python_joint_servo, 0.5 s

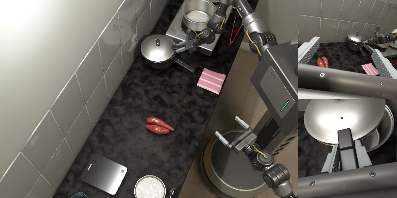R joints 18 100 -88 124 35 -40 -88, 343 -613 1017, 70 -33 -64, -42 -91 0, 32. L joints 50 50 -37 142 -37 -6 -87, 420 74 1313, 28 -95 -10, -96 -29 4, 110. Torso joints 883. Camera 992 525 2666, -19 -45 -87, -94 35 2
right.servo_j([0.318, 1.741, -1.542, 2.168, 0.614, -0.702, -1.531])
right.gripper.move(0.032)
left.servo_j([0.872, 0.876, -0.640, 2.473, -0.652, -0.110, -1.520])
left.gripper.move(0.110)
torso.move(0.883)

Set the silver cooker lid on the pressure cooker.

right.servo_j([0.268, 1.762, -1.608, 2.046, 0.672, -0.526, -1.507])
right.gripper.move(0.000)
left.servo_j([0.869, 0.880, -0.638, 2.474, -0.650, -0.108, -1.521])
